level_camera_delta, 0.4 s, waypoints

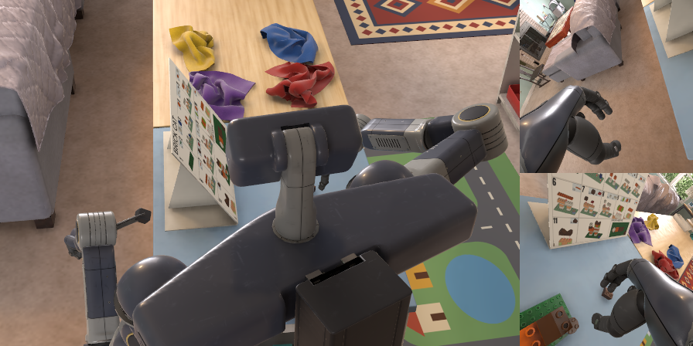R 121 1224 1350, 0 100 -1, -64 0 77, 43, tips 15 18 124, 24 76 125, 7 76 125, -10 40 66, -22 39 60. L -356 1174 1037, 0 100 -1, 50 -1 -86, 43, tips 15 -18 124, 24 -76 125, 6 -75 125, -10 -41 66, -21 -39 60. Base. Camera 2138, -1 66 75, 100 1 0

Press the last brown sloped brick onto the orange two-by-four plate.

R500510536500558500501t500500500i500500500m500500500r500500500l500500500 L500500500500500500501t500501500i500500500r500500499l500500500
